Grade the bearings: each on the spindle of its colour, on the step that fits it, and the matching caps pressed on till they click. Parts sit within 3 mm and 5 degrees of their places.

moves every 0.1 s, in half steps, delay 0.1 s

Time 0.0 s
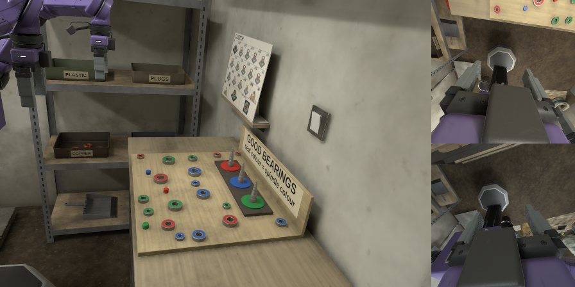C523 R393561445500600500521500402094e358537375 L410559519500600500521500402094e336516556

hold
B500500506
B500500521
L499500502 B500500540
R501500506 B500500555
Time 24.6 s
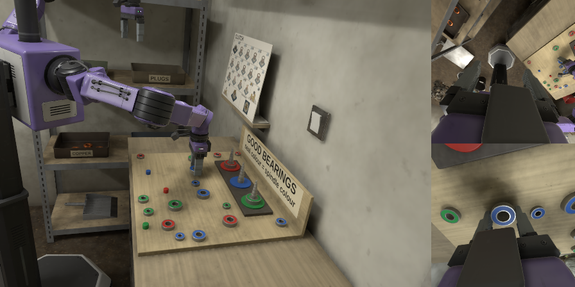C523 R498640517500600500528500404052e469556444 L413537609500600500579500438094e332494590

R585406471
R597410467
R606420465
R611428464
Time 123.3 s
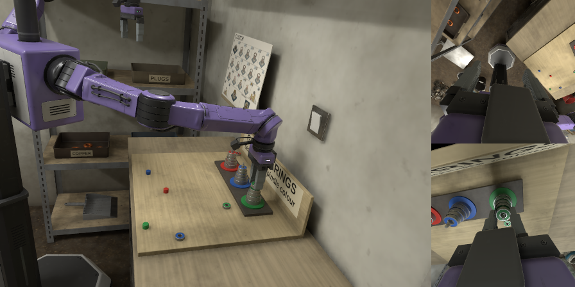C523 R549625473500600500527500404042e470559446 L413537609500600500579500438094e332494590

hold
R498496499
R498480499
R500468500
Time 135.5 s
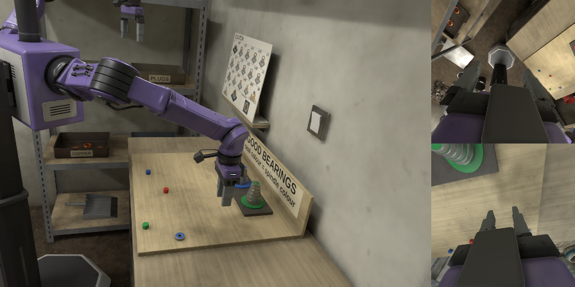C523 R520629450500600500527500404040e448537424 L413537609500600500579500438094e332494590

R407536416
R409534417
R412530419
R427522434
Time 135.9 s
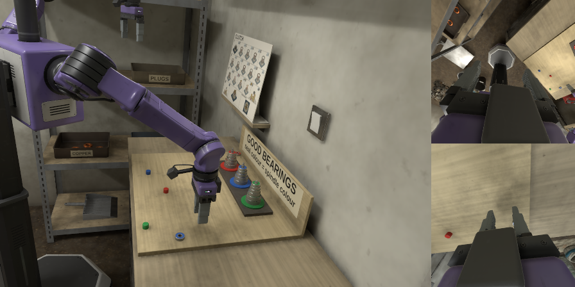C523 R504635435500600500527500404040e437532419 L413537609500600500579500438094e332494590

R444514450
R469506474
hold
R498502499
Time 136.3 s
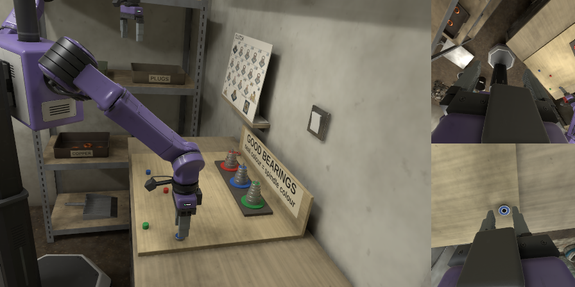C523 R493638425500600500527500404040e429529416 L413537609500600500579500438094e332494590

hold
hold
hold
hold
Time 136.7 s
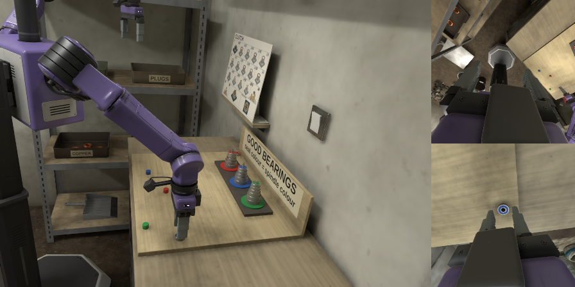C523 R493638425500600500527500404040e429529416 L413537609500600500579500438094e332494590

R500498500
hold
hold
R498514499
R498530499
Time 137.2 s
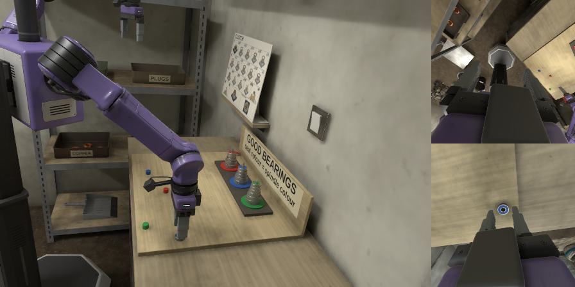C523 R493638425500600500527500404040e429529416 L413537609500600500579500438094e332494590

R500536500
R502528501
R500514500
hold
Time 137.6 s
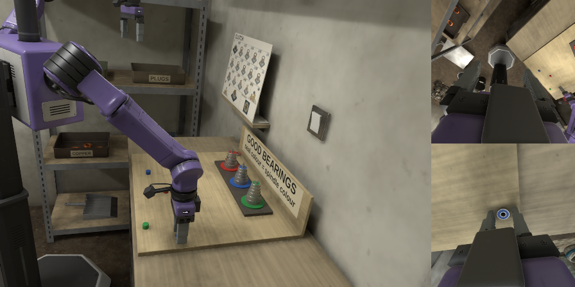C523 R493644425500600500527500404040e431532416 L413537609500600500579500438094e332494590

R498500499
R498500499500500500476
R500500500
hold
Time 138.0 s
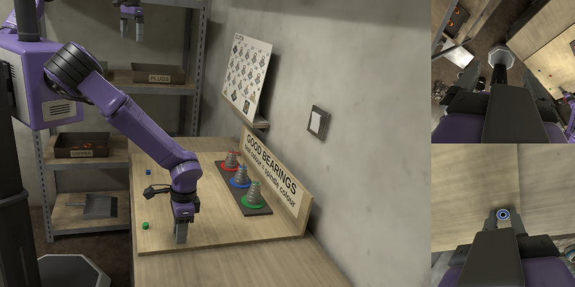C523 R493644425500600500527500404027e432532416 L413537609500600500579500438094e332494590

hold
R502498501
R504484508
R511468519
R526450544
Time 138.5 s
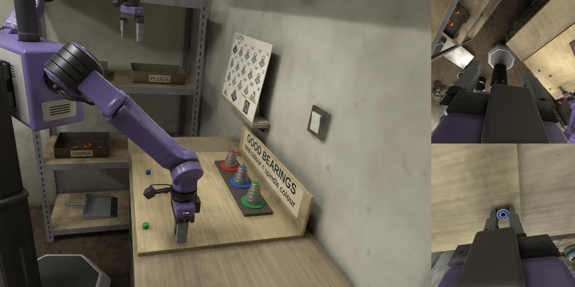C523 R493643425500600500527500404027e432532416 L413537609500600500579500438094e332494590

R541442568
R552440591
R557444599
R560450601
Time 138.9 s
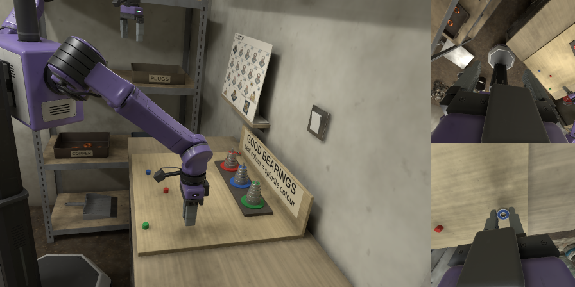C523 R499634435500600500527500404027e434529418 L413537609500600500579500438094e332494590

R562454602
R562458605
R562460605
R564464606
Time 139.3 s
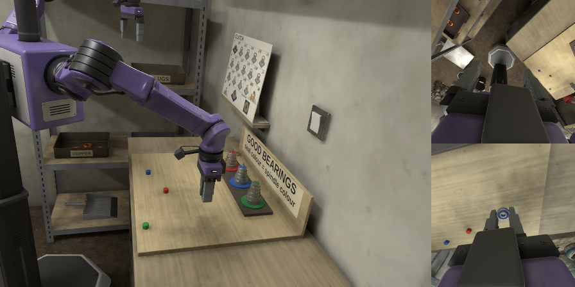C523 R509626453499600500527500404027e443530423 L413537609500600500579500438094e332494590

R565468607
R564472609
R564476609
R564480609
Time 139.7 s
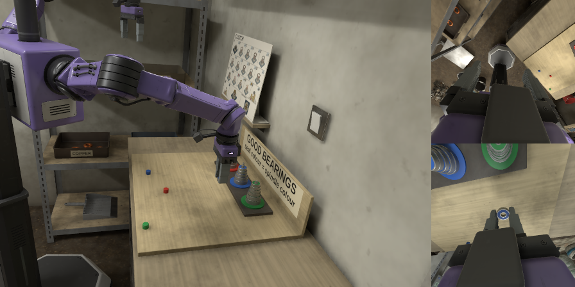C523 R521620471499600500527500404027e454538429 L413537609500600500579500438094e332494590

R564486609
R563492607
R562498605e560586589
R552502588
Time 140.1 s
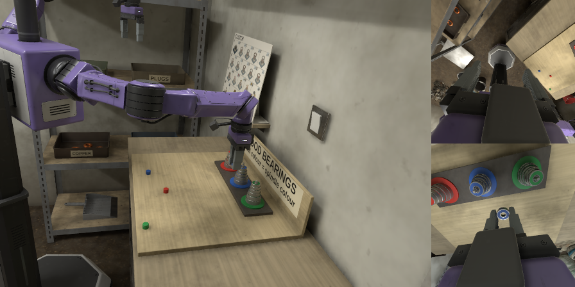C523 R532617490499600500527501404027e466553440 L413537609500600500579500438094e332494590

R540502566
R521502536
hold
hold
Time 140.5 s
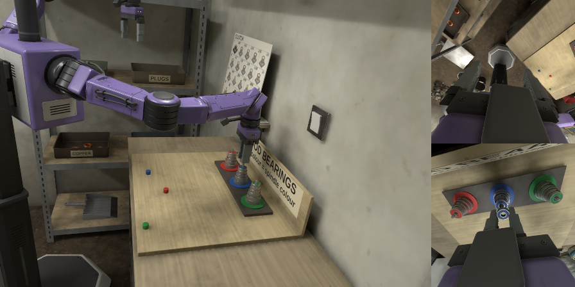C523 R540617503499600500527500404027e473562453 L413537610500600500579500438094e332494590

hold
hold
R500512500
R500522500
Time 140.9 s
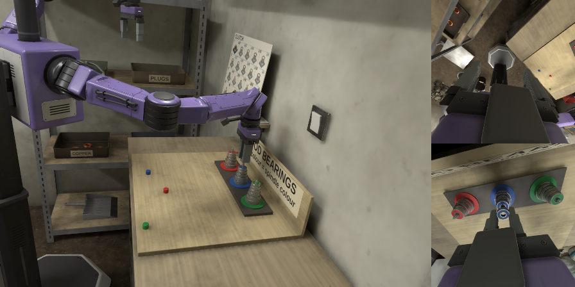C523 R540617503500600500527500404027e473562453 L413537609500600500579500438094e332494590

R500530500
R500530500
R500522500
hold
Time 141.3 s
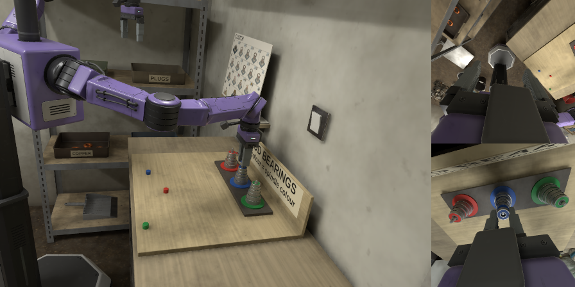C523 R540622504500600500527500404027e473563453 L413537609500600500579500438094e332494590

hold
hold
hold
R498504499500500500514
hold
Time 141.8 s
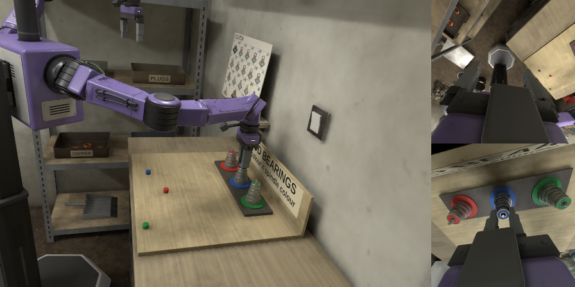C523 R540623503500600500527500404027e473563453 L413537609500600500579500438094e332494590

hold
hold
R500488500
R500474500
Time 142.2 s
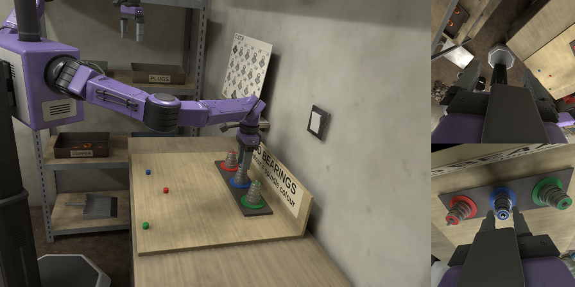C523 R540623503500600500527500404041e473563453 L413537609500600500579500438094e332494590

R502470501
hold
R500496500
hold
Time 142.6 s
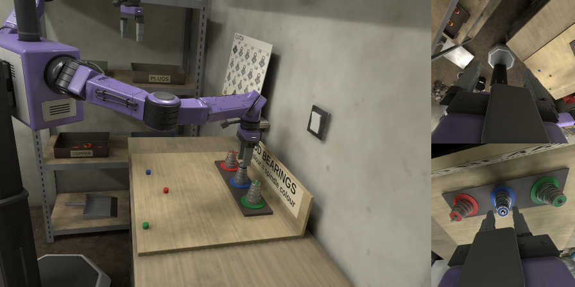C523 R540619503500600500527500404041e473562453 L413537609500600500579500438094e332494590

R500502500500500500475
hold
hold
hold
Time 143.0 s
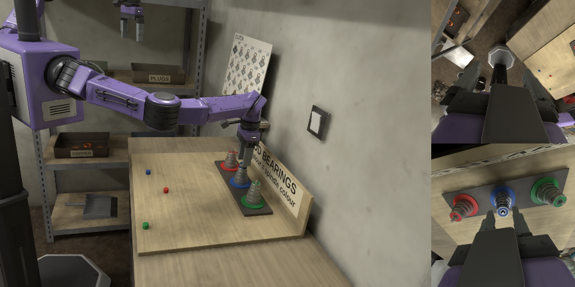C523 R540620503500600500527500404041e473562453 L413537609500600500579500438094e332494590

hold
hold
R500502500
R500510500
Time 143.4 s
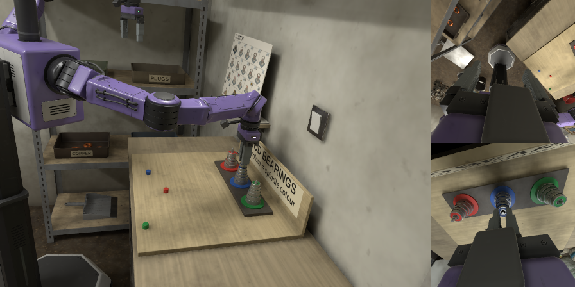C523 R540620503500600500527500404016e473562453 L413537609500600500579500438094e332494590

R498518499
R498526499
R500526500
R500536500
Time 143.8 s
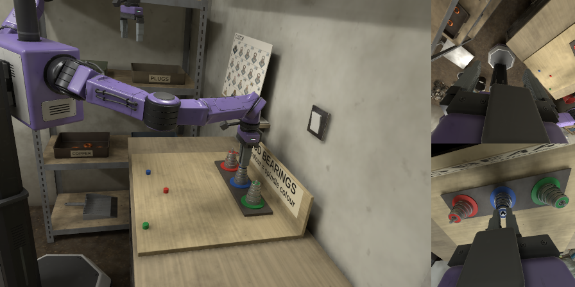C523 R540622503501600501527501404016e473562453 L413537609500600500579500438094e332494590

R500542500
hold
hold
hold
R500514500
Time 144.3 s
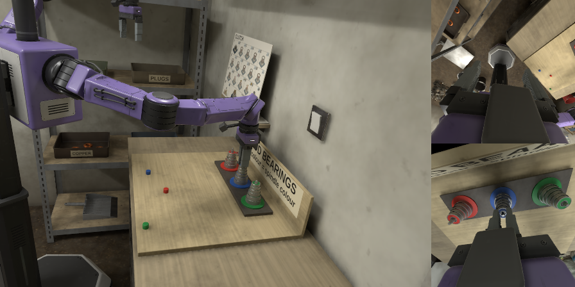C523 R540623503502600501527501404016e473563453 L412537609500600500579500438094e332494590

R500492500498498503500
R502472504498498499500
R504452512501500491525
R500442539505500482500
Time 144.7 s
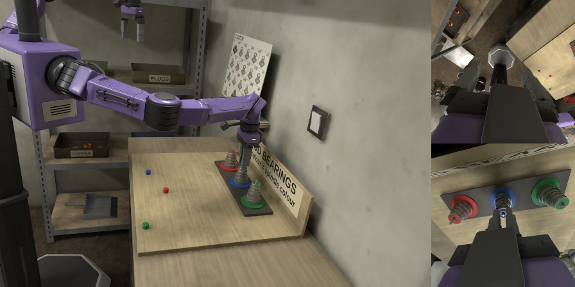C523 R541621504501600500528500404016e473562453 L414537609500600500579500438094e332494590

R498448571507500476500
R499478601508500474500e508516524
R504510619509500472500
R505540624509500472500
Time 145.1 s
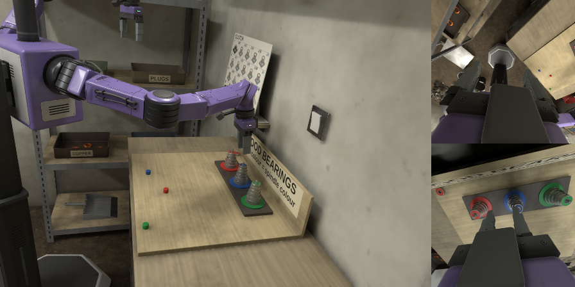C523 R540613516515599504527500404041e473561453 L412537609500600500579500438094e332494590

R504552623509500472500
R499558620508500474500
R498560617507500478500
R498562617505500486500e506546588
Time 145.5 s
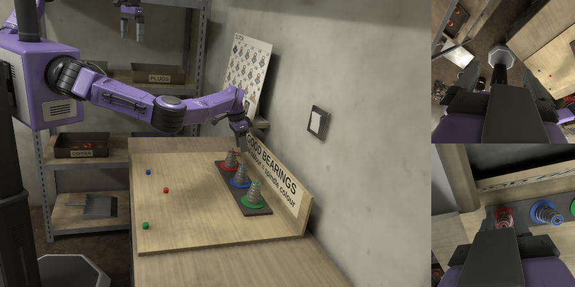C523 R541622537530595508527500404041e476567463 L413537609500600500579500438094e332494590

R498564617
R495562618
R496554613
R494538595
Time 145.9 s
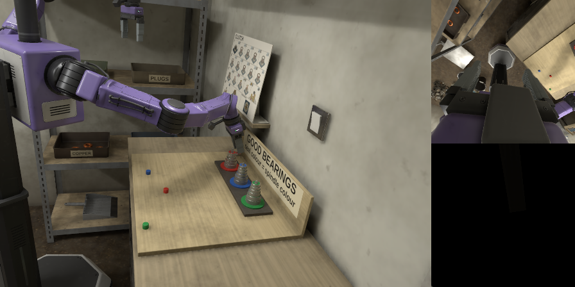C523 R541633558534594510527500404041e476574480 L413537609500600500579500438094e332494590

R495522572
R496510541
hold
hold
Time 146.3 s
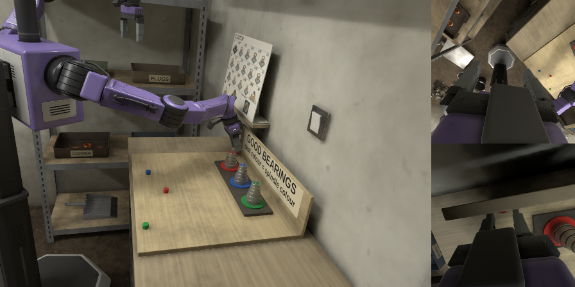C523 R540637570534593510527500404041e474576495 L413537610500600500579500438094e332494590

hold
hold
R504514501
R508526503e490514518
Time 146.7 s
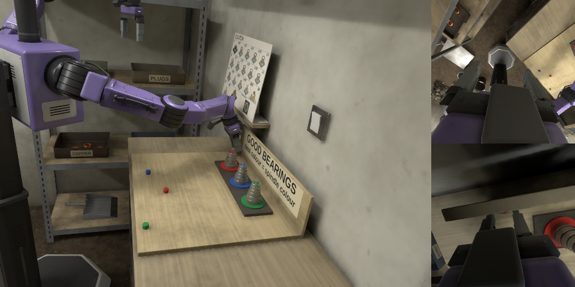C523 R540637570534593510527500404041e474576496 L413537609500600500579500438094e332494590

R509534504
R508528503
R506518502
R503510502
